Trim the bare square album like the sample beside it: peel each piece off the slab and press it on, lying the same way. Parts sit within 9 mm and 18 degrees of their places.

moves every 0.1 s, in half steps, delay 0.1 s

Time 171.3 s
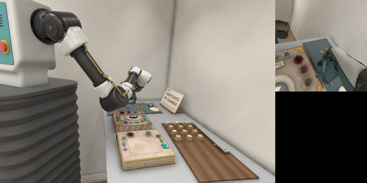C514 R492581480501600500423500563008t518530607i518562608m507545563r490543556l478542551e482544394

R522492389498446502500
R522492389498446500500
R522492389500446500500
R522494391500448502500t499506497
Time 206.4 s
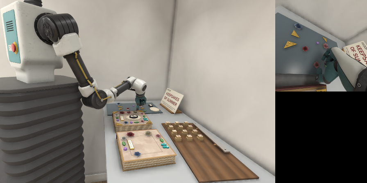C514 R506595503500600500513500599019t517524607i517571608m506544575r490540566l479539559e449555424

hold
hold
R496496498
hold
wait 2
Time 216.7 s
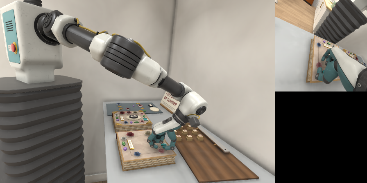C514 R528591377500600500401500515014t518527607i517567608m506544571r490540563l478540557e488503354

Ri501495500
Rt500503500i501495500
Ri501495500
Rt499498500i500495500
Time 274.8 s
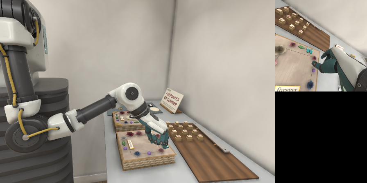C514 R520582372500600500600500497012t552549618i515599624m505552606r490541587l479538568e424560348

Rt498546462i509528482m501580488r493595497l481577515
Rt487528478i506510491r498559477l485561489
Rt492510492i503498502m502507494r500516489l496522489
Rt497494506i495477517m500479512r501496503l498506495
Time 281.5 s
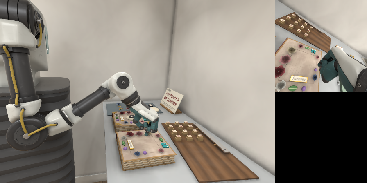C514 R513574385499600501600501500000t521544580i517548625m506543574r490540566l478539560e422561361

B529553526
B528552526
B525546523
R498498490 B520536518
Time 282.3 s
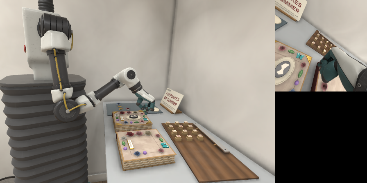C514 R515574431499600500600501509000t521544580i517548625m506543574r490540566l478539560e427561393

hold
hold
hold
R498498506i500501500 B500500500
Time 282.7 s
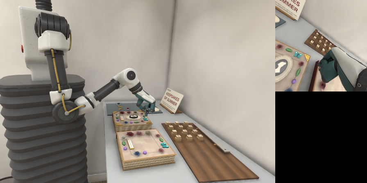C514 R515574429499600500600501509000t521544580i517548625m506543574r490540566l478539560e427561394

R500498500t500500510i499510503
Rt497490531i497530504
Rt495465543i496548502l501500500
Rt495447532i499547498
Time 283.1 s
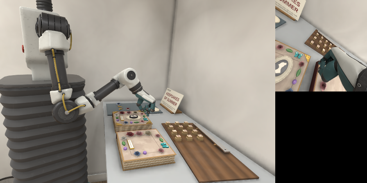C514 R515574428499600500600501509000t520541600i516563628m506543574r490540566l478539560e427561393

Rt496453513i500533495
Rt499474501i501516496
Rt499490499
hold
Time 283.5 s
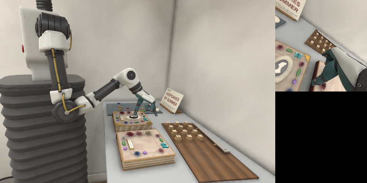C514 R515574429499600500600501509068t515490624i515602625m506543574r490540566l478538560e427561393

Rt500501500i500499500
R502498510500496500500t500513501i500488501
R507500522500490500500t500514501i500488501
R514502543500476500500t500513498
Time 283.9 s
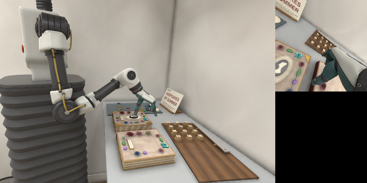C514 R516574430499600500599501512054t515499624i515592626m506543574r490540566l478538560e428561394

R521506565500462500500t500510492i500492490
R525506581500454500500t500512485i500490486
R526506589500450500500t501510485i501489483
R522506589500448498500t501512489i501491489
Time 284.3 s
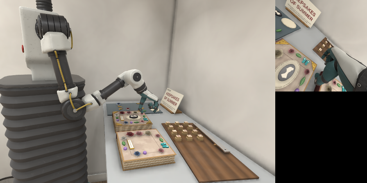C514 R520576442499600500593501536035t515512614i515581615m506543574r490540566l478538560e432561402

R518506589500448498500t501512495i501490495
R512506590500448500500i501490499
R509506588502448500500t500502500i500499500
R505506588502448500500t500500499i500499499m500500498r500501498l501501498
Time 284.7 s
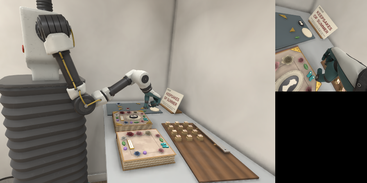C514 R523578461499600499574501568017t517524607i517569608m506543574r490540566l478538560e438558414

R501506584502450498500t501504500i501496500m501500500r500501500l501501500
R497504584502450498500t500498499i501495499r500500499l501500499
R495506582500448500500t500502500i500496500m500500501r500500501l500500501
R491504580500448500500t500499500i499500500
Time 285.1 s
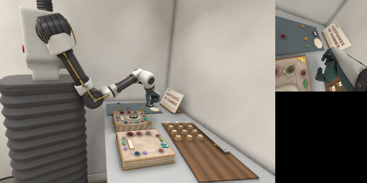C514 R524580478500600500545500589015t517525606i518566607m507543574r490540565l479539559e445554425

R487506581500448500500t500503500i500498500m500500498r500500499l500500499
R485506579502448498500t500499500i500500501m500500501r500500501l501500500
R483504577502448498500t500502499i500497499m500500499r500500499l500500499
R481504569502452500500t500501500i500500501m500500501r500500501l500500501
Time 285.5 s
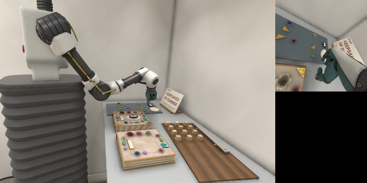C514 R522582494500600500509500600014t517526606i517566608m506543574r490540566l479539559e452547436

R481506567500452500500t500502499i500498499r500500499l500500499
R482516551500462500500t501500501i500501501r500500501l500500501
R487526535500474500500t501501501
R493536516500488500500
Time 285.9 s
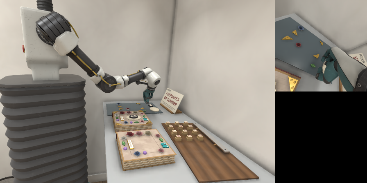C514 R519586507500600499478501598012t517527606i518565608m506543574r490540566l478539560e458537446

R496538506502496498500t500501500
R496536500
R496530498
R498516500500500500500
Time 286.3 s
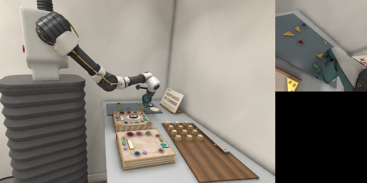C514 R519593507500600500476500597011t518528606i518566608m506543574r490540566l478539560e459536446

hold
hold
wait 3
R496498498
hold
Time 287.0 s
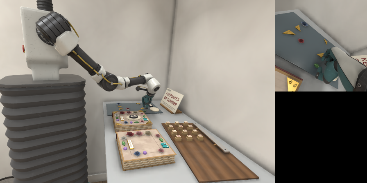C514 R519594507500600500476500597011t518528606i518566608m506543574r490540566l478539560e459536446

hold
hold
R498506502
R498516502
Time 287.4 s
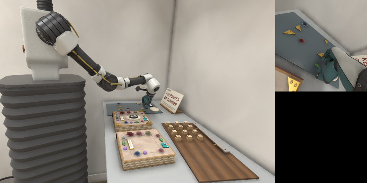C514 R518595507500600500476500597011t518528606i518566608m506543574r490540566l478539560e459536446

R498524500
R498522500
R496518500
R496510502
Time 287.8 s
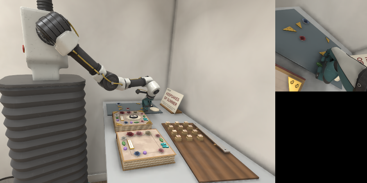C514 R519600507500600500476500597011t518528606i518566608m506543574r490540566l478539560e460535446

R498504502
hold
R498496500
Rt500505500i501495500
hold
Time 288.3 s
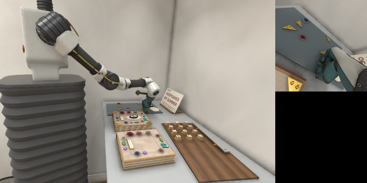C514 R519601507500600500476500597011t518528606i518566608m506543574r490540566l478539560e461535446

Ri500494500
Rt500502500i500495500
hold
Rt500502500i500499500
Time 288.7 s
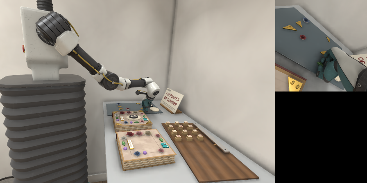C514 R519601507500600500476500597003t518533607i518560608m506543574r490540566l478539560e461535446

Rt500503500i500500499
Rt500500499i501497498
Rt500502498i501494497m500500498r500500498l501500498
Rt500503497i501493497m500500497r500500497l501500497
Rt501505497m500500497
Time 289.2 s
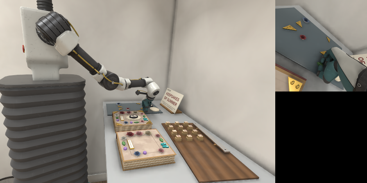C514 R519601507500600500476500597003t517533607i519558608m506543574r490540566l478539560e461535446

Rt501507496i501493497m500500497r500500497l501500497
Rt501505498i501495498m500500497r500500497
Rm500500497l501500498
Rt501506497i501493497m500500497r500500497l500500498
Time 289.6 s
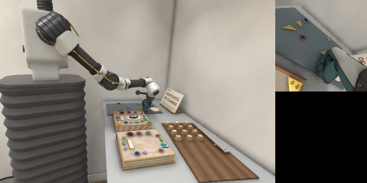C514 R519601507500600500476500597002t517533606i518558608m507543569r490540562l479539556e461535446

Rm500500497l500500498
Rt501507496m500500497r500501497l500500498
Rm500500497r500501497l500501498
hold
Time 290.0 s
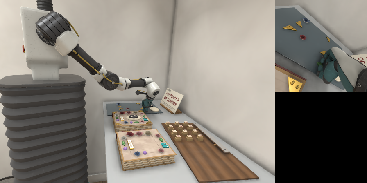C514 R519601507500600500476500597002t518533607i518558608m507543565r490541559l479539553e461535446

hold
R496494500m500501499r499501499l500501499
R496490500
R496486500
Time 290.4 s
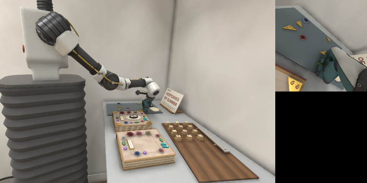C514 R519601507500600500476500597002t518533607i518558609m507544563r490541557l478541552e460535446

R498480500t500506497m500501499r500501499l500501499
R498466500
R498452498r500501499
R497446486
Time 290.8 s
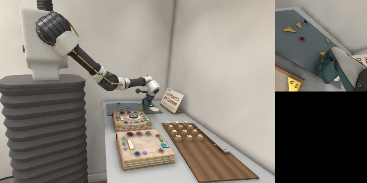C514 R519597507500600500476500597003t518534606i518558609m507545562r490542556l478542551e460536446

R497450466
R499456428
R498466394t501507496i502492495
R499476372t501508496i502491495
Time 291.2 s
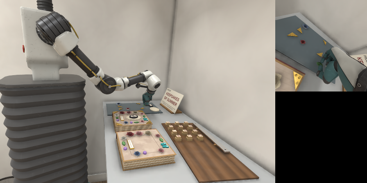C514 R519588500500600500476500597003t518534606i518558609m507545562r490543556l478542551e457541441

R499484364t501510495i502490494
R501492364t501511494i502489493
R501496364t501512494i502488493
R499498362
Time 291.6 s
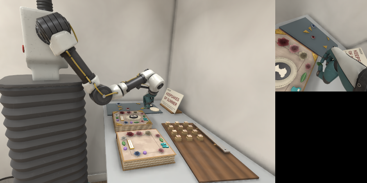C514 R519584470501600500476500597003t518534606i518558609m507545562r490543556l478542551e457551413

R499496362
R499496362500498500500
R499498364
R499498364t500510495i502489494
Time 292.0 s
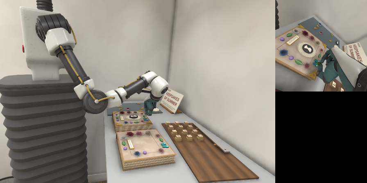C514 R519584445501600500475500597003t518534607i518558609m507545562r490543556l478542551e457549390

R499498366t500507496i501492496
R501496366t500505497i501494497
R501498364
R501496364498498502500
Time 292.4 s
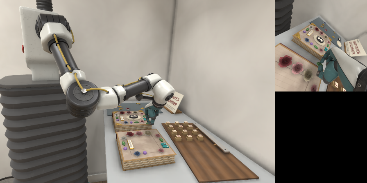C514 R519584414501600500475500597003t518534607i518558609m507545562r490543556l478542551e457529353

R501496364
R501496368
R499498376500500500500
R500500404
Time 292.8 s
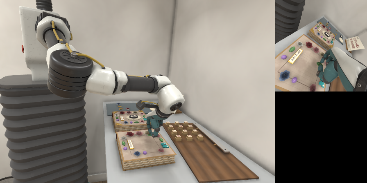C514 R520584389500600500474500597003t518534607i518558609m507545562r490543556l478542551e458512341

R499502436
R497506472
R496506492
R498506502m500500501
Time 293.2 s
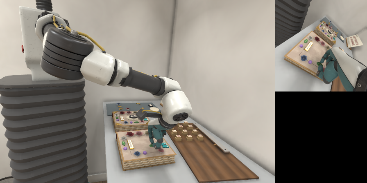C514 R520586375500600500474500597003t518534607i518558609m507545562r490543556l478542551e459503338

R498504502
hold
hold
hold
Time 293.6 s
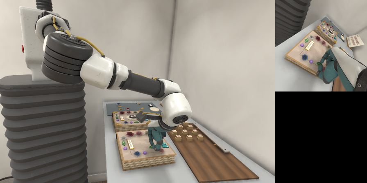C514 R520587374500600500474500597003t518534607i518558609m507545563r490543556l478542551e458505339

hold
hold
R498496504
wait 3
R500506502500498500500
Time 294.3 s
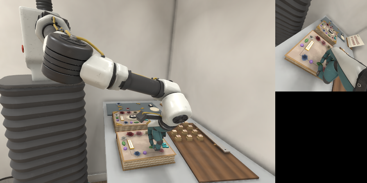C514 R520587375500600500474500597003t518534607i518558609m507545563r490543556l478542551e458505339

R502516502500496498500
R500522504500496500500
R500522502500496500500
R498518504
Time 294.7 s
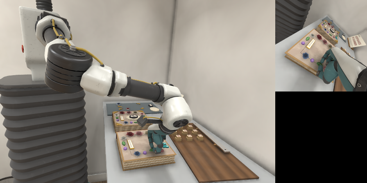C514 R520591375500600500472500596003t518534607i518558609m507545563r490543556l478542551e458511341

R498514502
R498510502
R498510502i502493496
R498510502t500508497i502491496
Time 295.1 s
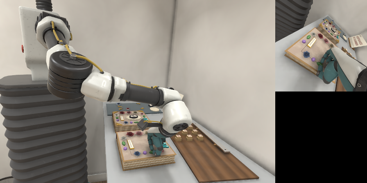C514 R520593375500600500471500596003t518533606i518558608m507545563r490543556l478542551e458515343

Rt500510495i502489495
Rt500513493i502487493
Rt501515492i503485492
Rt501516491i503484491
R498506502t501509496i502491496
R498502502t501500500i500499500
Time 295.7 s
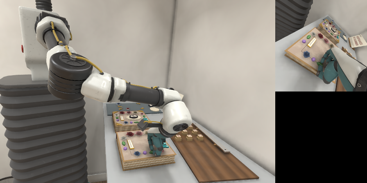C514 R520593375500600500471500596003t518533606i519558608m507545563r490543556l478542551e458516343

R496498500t500497500i500502500
R496494500t500497501
R502480504500502500500t500498500
R510460512500506500500t499497500i499504500
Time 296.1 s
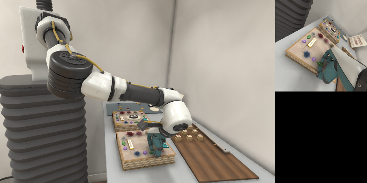C514 R521592375500600500472500596007t518530607i519560608m507545563r490543556l478542551e458514342

R529450527500516500500t499488500i498516500m500499505r500499502l500499501
R552454548500528500500t497483508i497525511m500498507r500498506l501498505
R573466569500538500500t496484511m500498508r500499504l500498504
R585480583500544500500t497488509m500500506r500499507l501498506
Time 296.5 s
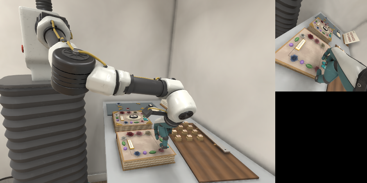C514 R528585381500600500485500599029t516518611i516579614m507544569r490541559l478540553e460513343

R588488595500546498500t497493504m500500504
R582492599500546498500r500499505l501500504
R574492603500546498500t500498500r500500502l501500502
R568492603500546500500t502499500
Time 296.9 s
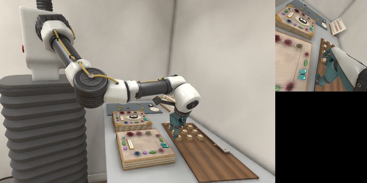C514 R545583400500600500516500599041t513508617i515585618m507543574r490540565l479539559e465527359

R560492604498544498500r500500501l500500501
R552494604498542498500
R544494602498542498500
R536494601500542498500
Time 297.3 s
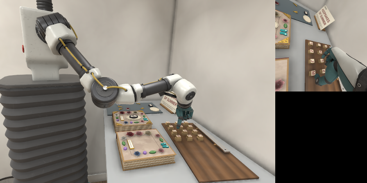C514 R558582420499600500545500589042t515508617i515585618m507543574r490540566l479539560e471536380

R528494601500542498500
R520494599500540498500
R512494598498540498500
R506494596498540498500
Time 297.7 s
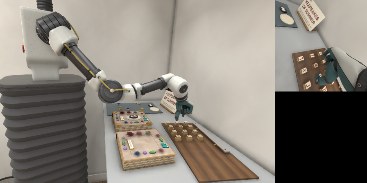C514 R564581440500600500569500573042t515508617i515585618m507543574r490540566l479539560e472540400

R498494592500538500500
R490494590500538500500
R482494589500538498500
R475492587498538498500
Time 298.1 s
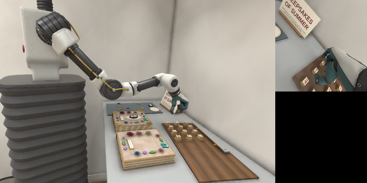C514 R563580459499600500586501552042t515508617i515585618m507543574r490540566l479539560e469541419

R469492583498538498500
R463492582500538500500
R457494578500538500500
R451494574500536500500
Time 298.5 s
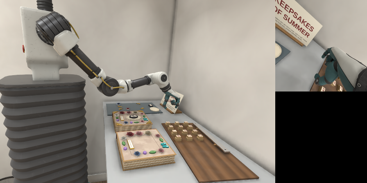C514 R557579476500600500596500527042t515508617i515585618m507543574r490540566l479539560e462540435

R452494562500530500500
R462494544500522500500
R477496525498514500500
hold
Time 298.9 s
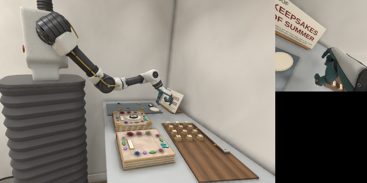C514 R549579487500600500600500508042t515508617i515585618m507543574r490540566l479539560e456539446

hold
R498496498
hold
B500500501
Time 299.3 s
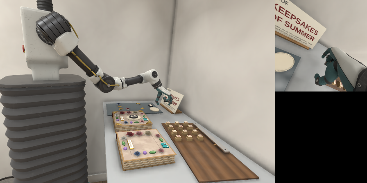C514 R549579488499600500600501507042t515508617i515585618m507543574r490540566l479539560e455538447

B501501511
B503504528
B504506545
B505507553
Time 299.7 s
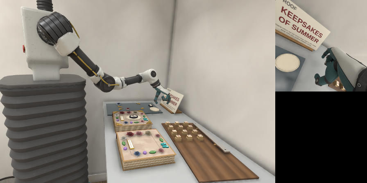C514 R546579496499600500599501512042t515508617i515585618m507543574r490540566l479539560e455538450

B505506549
B504505535
B501502516
hold
